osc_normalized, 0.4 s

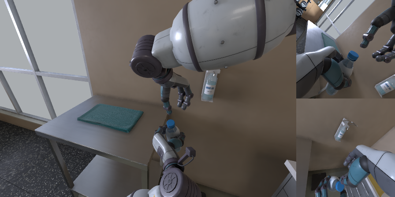R 664 74 309, 9 -9 -99, 79 -60 13, 42, tips 21 27 153, 30 89 154, 6 89 154. L 668 70 178, 95 -26 -17, -26 -96 0, 43, tips 22 -25 153, 30 -85 154, 6 -91 155. Camera 207 30 564, 85 30 -44, 33 -94 0

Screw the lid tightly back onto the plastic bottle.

[-0.111, 0.052, -0.005, -0.116, -0.103, 0.398, 0.25, 0.000, 0.000, 0.000, 0.000, 0.000, 0.000, 0.000, 0.000, 0.000, 0.000, 0.000, 0.000, 0.000, 0.000, 0.000, 0.53, 0.000, 0.000, 0.000, 0.000, 0.000, 0.000, 0.000, 0.000, 0.000]
